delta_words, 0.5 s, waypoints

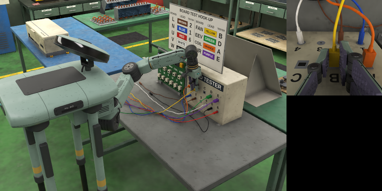R 300 885 1672, 16 98 11, -55 0 84, 16. Base. Camera 1900, -1 49 87, 100 2 0

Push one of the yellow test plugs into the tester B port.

R right 1 tipaway 0 open 10 B500500500
